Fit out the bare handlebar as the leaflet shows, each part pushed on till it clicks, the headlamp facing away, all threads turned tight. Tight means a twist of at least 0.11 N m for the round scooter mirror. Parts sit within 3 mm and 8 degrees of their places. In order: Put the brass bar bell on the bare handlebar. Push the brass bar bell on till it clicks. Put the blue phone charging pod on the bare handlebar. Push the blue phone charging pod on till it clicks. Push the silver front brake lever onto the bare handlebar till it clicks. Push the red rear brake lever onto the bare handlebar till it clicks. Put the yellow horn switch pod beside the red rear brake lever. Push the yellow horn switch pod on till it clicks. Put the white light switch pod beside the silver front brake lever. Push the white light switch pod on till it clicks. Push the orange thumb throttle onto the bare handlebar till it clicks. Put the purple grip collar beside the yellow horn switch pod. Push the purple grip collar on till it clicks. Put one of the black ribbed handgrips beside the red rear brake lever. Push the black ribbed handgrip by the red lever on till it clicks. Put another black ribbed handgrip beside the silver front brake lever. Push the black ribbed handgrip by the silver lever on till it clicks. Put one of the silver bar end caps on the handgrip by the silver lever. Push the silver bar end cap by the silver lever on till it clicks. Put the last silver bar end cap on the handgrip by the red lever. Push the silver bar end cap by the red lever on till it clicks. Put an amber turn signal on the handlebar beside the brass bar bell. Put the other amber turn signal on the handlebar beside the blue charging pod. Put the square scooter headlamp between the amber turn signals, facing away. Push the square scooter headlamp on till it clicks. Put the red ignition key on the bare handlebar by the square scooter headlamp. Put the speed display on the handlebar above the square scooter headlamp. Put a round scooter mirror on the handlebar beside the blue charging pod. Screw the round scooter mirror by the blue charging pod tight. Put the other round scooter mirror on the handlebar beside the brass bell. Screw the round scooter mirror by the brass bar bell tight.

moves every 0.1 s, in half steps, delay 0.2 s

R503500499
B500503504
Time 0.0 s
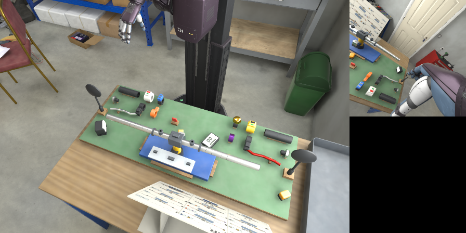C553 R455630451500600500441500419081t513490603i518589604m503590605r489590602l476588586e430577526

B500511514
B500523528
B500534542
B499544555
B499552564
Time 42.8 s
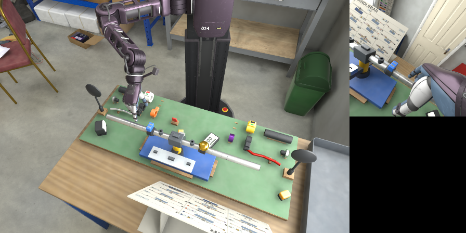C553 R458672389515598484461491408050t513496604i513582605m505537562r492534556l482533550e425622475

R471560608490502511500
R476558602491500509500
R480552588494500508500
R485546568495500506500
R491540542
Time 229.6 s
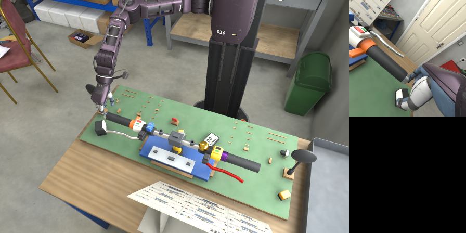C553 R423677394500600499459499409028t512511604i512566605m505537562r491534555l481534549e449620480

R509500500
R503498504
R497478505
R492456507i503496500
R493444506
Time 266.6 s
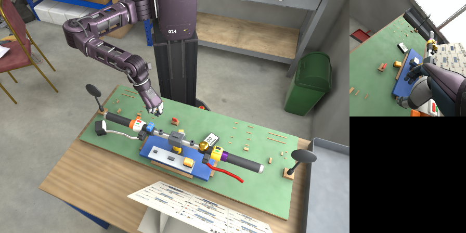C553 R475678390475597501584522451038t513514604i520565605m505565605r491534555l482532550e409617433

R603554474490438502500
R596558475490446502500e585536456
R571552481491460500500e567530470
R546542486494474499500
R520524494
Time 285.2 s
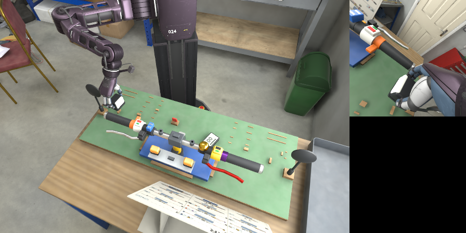C553 R434679405508599511441514420049t513510605i520571605m505571605r491535547l482535543e392613454

R572572497500558500500e603500394
R568572497500550500500e599516412
R552560498498536499500e581516437
R533546500498522499500e556514460
R514524502498510499500
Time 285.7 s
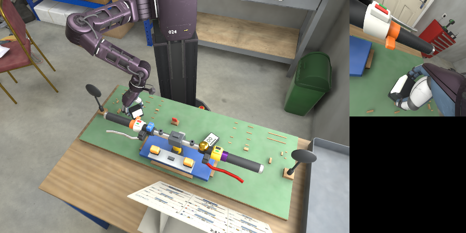C553 R450695404512599507412514454049t513510605i520571605m505571605r491535547l482535543e413611432

R505510503500504500500
hold
hold
hold
R501506503
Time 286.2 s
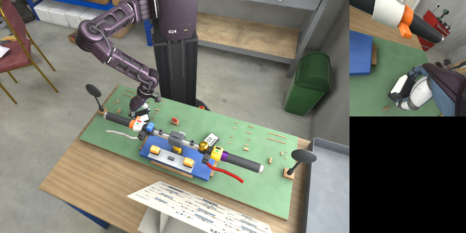C553 R454702404513599505408514463049t513510605i520571605m505571605r491535547l482535543e421613426

R501514503
R501512503
hold
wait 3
R502500501t501516498i499492500m500492499
Rt500501500i500499500m500499500
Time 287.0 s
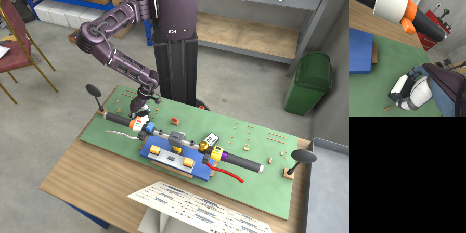C553 R454704404513599505408514463049t513510605i520571605m505571605r491535547l482535543e421615426

Rt500498500i500502500m500502500
Rt500496500i500504500m500504500
Rt500489499i500511500m500510500r500500501l500500501
Rt500489499m500510500r500498503l500498504
Rt500494500i500503500m500504500r500499505l500499503
Rl501498504
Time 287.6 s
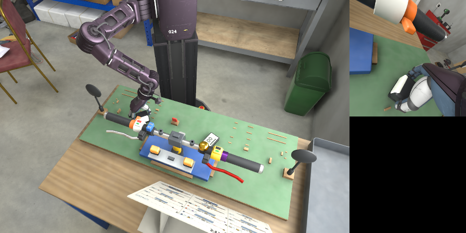C553 R454704404513599505408514463060t513504605i520577606m505576605r492535547l482535543e421615426

Rt500502501r500500502l500500502
Rr500500502
Rt500501500l500500501
Rr500500502
R501488503r500500502l501500501
R501468503l501500501
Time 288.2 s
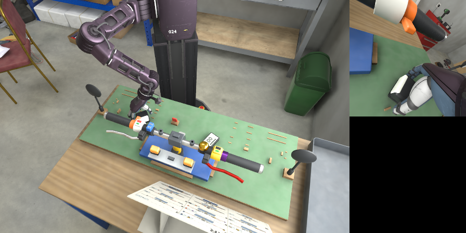C553 R454704404513599505408514463068t512499605i520580606m505580605r492534553l481534548e421615426

R502458501502482501500
R502466501503450504500r500500501
R504480502503424508500l500499501e481474517
R504488502503408508500e477476520
R505492503502404510500e460494528
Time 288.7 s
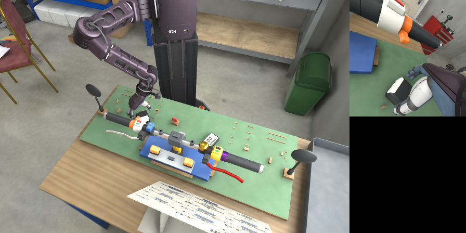C553 R454697404511599508414514451069t512499605i520580606m505580605r492534555l482533549e418611428

R505494504500404509500e436522541
R504494506498404508500e421544555
R502492505497404507500e418550565
R502492505496402509500e425554571
R503494504494402508500e433548572
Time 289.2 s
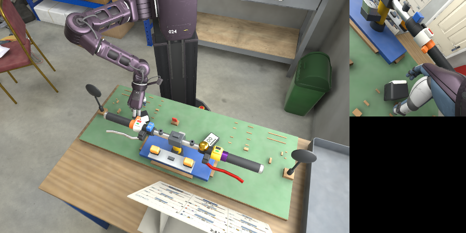C553 R454695404495599511477510403069t512499605i520580606m505580605r492534555l482532550e407612436

R502494505493402506500e444540571
R500494504491402505500e453534566
R499494506492406503500
R499494506492410503500
R501492503493414501500
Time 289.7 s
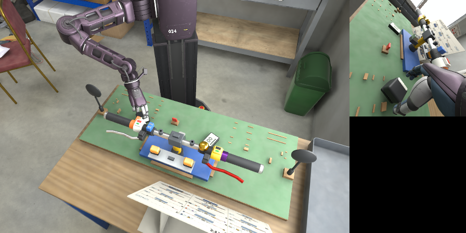C553 R454694405484599496557506418069t512499605i520580606m505580605r492534555l482532550e391623453

R499494502491420500500e495496511
R497494501492422498500e497512505
R498496504492420498500
R500494504493412497500
R501494503494418495500
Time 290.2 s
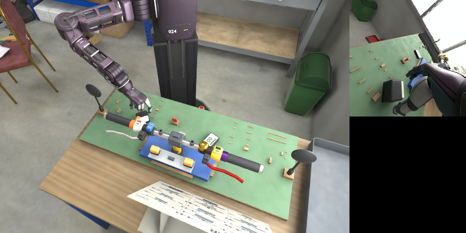C553 R453692405494598480599503483069t512499605i520580606m505580605r492534555l482532550e389624458

R503494504494434495500
R504496502497460496500
R502498501498482499500
hold
hold
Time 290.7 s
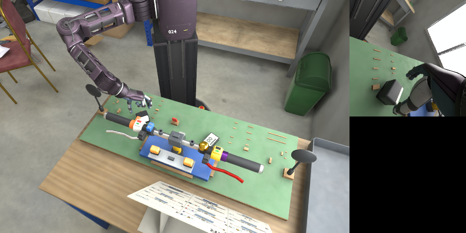C553 R453691405510597476593500536069t512499605i520580606m505580605r492534555l482532550e391625454

hold
R504526502500498500500
R504552500
R504562500
R504552497
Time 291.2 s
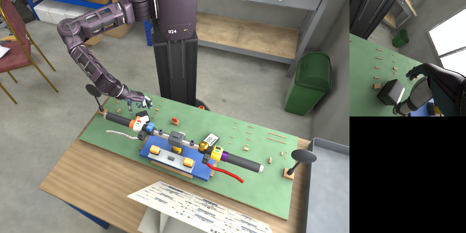C553 R453696405510597476593500538069t512499605i520580606m505580605r492534555l482532550e392627452

R503530499
hold
hold
hold
hold
R502502501t500505500i500497500m500495500
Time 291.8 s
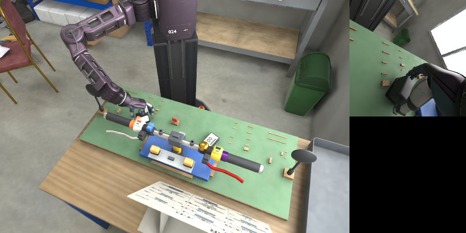C553 R454703405510596476593500538069t512499605i520580606m505580605r492534555l482532550e393630450

R502504501500502500500
Rt500505500i500497500m500495500
Rt500505500i500497500m500495500
Rt500505500i500497500m500495500
Rt500504500i500497500m500495500
Rt500504500i500497500m500495500
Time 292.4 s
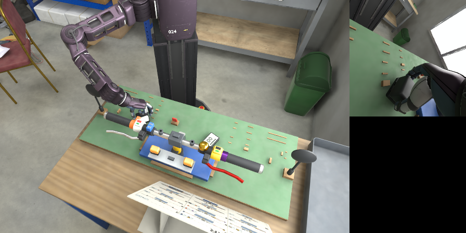C553 R454704405510597476593500537058t513504605i520576606m505574605r492534555l482532550e393630450

Rt500499500i500497500m500500499
Ri500497500m500501500
R502496501i500497500
R504478502500504500500i500496500
R507454499500510500500t500501500i500501500
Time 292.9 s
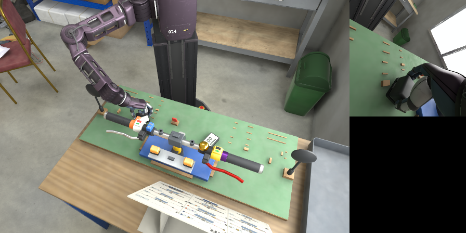C553 R454704405510597476593500537053t513506605i520571606m505572605r492534555l482532550e393630450

R516428494500520500500t501513499i500496499m500494499r500500499l500501499
R526408488500526500500t501525497i499491499m500488498r500500497l501500498
R532398480500528500500t502532493i499484498m500484496e497460505
R536396471500530500500t502527492i499484497m500484496l501500498e505458494
R535406463500528500500t499495503i501498501m500499502r500500502l500500502e511458485
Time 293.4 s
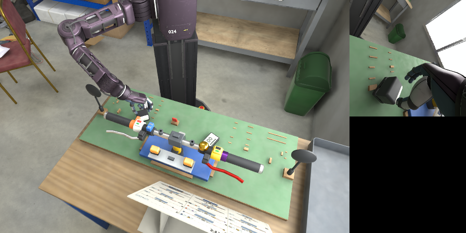C553 R457688403506596474597500523030t513522603i519564605m505564604r492534554l482533549e391624453

R524442474500518500500t498490505i501500501m500501503
R511476490t498490505i501501502m500500503
Rt499500501i500497500
R501500503500500500500t500503500i500496500m500496500
Rt500504500i500495500m500495500
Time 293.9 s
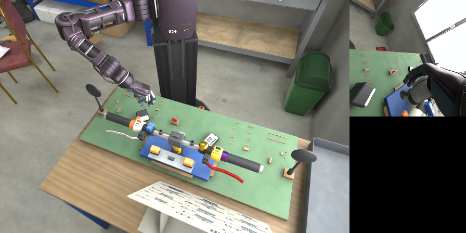C553 R462673397502596474600500507017t513527604i520556605m505556605r492534555l482533550e393618451

Rt500504500m500495500
R504498502i500496500m500495500
Rt500503500i500495500m500495500
R502498501t500504500i500495500m500495500
Ri500495500m500495500
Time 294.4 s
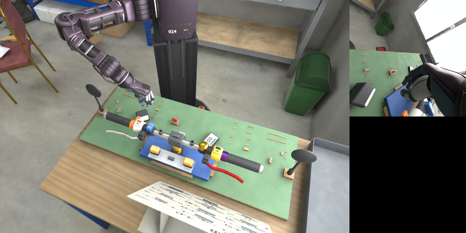C553 R462673397502597474600500507005t513532604i520550605m505549605r492534555l482533550e393618451

R501504503500498500500t500495500i500503500m500506500
R491520514506490501500t500479500i500519500m500520500
R478540523514482502500t500468500i501529500m500531500
R468556531524470505500t500471500i500529500m500527500
R467562533529464505500
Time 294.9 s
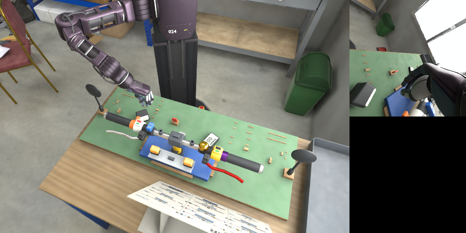C553 R462674398503597475600500510011t513528605i520551606m505552605r492534555l482533550e393619451

R474558527526468506500
R484550519518478504500
R493530510509488504500m500501500
R500512504
hold
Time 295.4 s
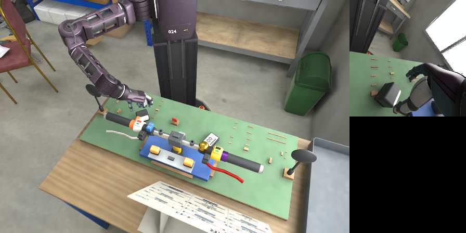C553 R454689405503600497594499535067t513499605i520580606m505579605r492534555l482533550e396625446

R501500503500500500500
hold
hold
hold
R502526501501502503500e504500491
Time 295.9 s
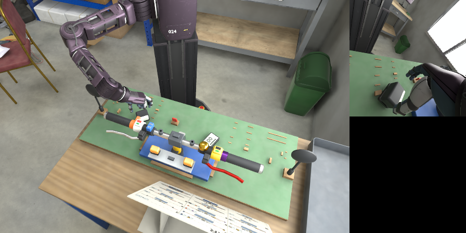C553 R454690405502600497593499536068t513499605i520580606m505579606r492534555l482533550e396625446

R502552501501504503500
R503562499501504503500
R504552502
R501530503
hold
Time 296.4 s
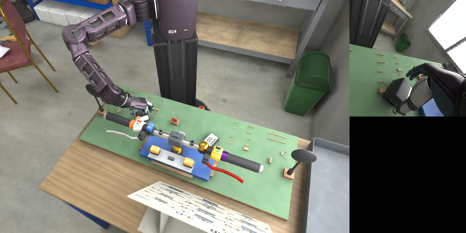C553 R454700405501600498594500534068t513499605i520580606m505579606r492534555l482533550e398627444

R502500501
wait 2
R501500503t500505500i500496500m500495500
R501502503497500501500
Ri500496500m500495500
Rt500504500i500496500m500495500
